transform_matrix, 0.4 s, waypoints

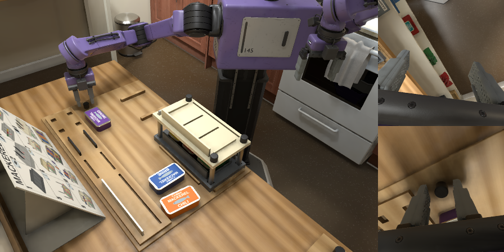R 189 -661 35, 0 0 -100, -38 92 0, 38. L 346 96 258, 0 0 -100, 0 100 0, 94. Base. Camera 1132 -341 757, -74 6 -67, 4 100 4
right matrix: -0.925 -0.380 0.001 0.189 -0.380 0.925 0.003 -0.661 -0.002 0.002 -1.000 0.035; gripper: 0.038
left matrix: -1.000 0.000 -0.001 0.346 0.000 1.000 0.000 0.096 0.001 0.000 -1.000 0.258; gripper: 0.094
base: 0.000 0.000 0.000

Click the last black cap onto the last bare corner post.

right matrix: -0.922 -0.388 0.001 0.190 -0.388 0.922 0.000 -0.661 -0.001 0.000 -1.000 0.027; gripper: 0.000
left matrix: -1.000 0.000 0.000 0.345 0.000 1.000 0.000 0.097 0.000 0.000 -1.000 0.258
base: 0.000 0.000 0.001
